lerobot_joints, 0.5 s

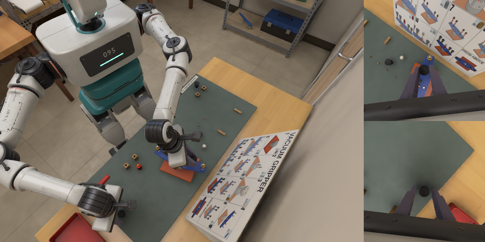R joints 88 46 -95 78 -90 84 -8, 543 -307 41, 0 0 -100, 64 -77 0, 44. L joints 100 -12 -103 44 -93 94 -71, 590 5 139, 21 31 -93, 82 -58 0, 26. Torso joints 337. Base. Camera 774 -196 863, -39 33 -86, 67 74 -2
{"right_j1.pos": 88.1, "right_j2.pos": 45.8, "right_j3.pos": -94.9, "right_j4.pos": 78.1, "right_j5.pos": -90.1, "right_j6.pos": 83.7, "right_j7.pos": -7.6, "right_grip.pos": 34, "left_j1.pos": 99.9, "left_j2.pos": -11.9, "left_j3.pos": -102.6, "left_j4.pos": 43.9, "left_j5.pos": -93.4, "left_j6.pos": 94.4, "left_j7.pos": -71.1, "left_grip.pos": 20, "t1.pos": 337.0, "forward.pos": 0.0, "left.pos": 0.0, "turn_left.pos": 0.0}

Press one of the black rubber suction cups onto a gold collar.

{"right_j1.pos": 87.3, "right_j2.pos": 45.7, "right_j3.pos": -95.1, "right_j4.pos": 77.9, "right_j5.pos": -90.5, "right_j6.pos": 82.8, "right_j7.pos": -7.6, "right_grip.pos": 34, "left_j1.pos": 99.5, "left_j2.pos": -11.9, "left_j3.pos": -102.9, "left_j4.pos": 44.3, "left_j5.pos": -93.6, "left_j6.pos": 93.9, "left_j7.pos": -70.6, "left_grip.pos": 13, "t1.pos": 336.8, "forward.pos": 0.0, "left.pos": 0.0, "turn_left.pos": 0.0}
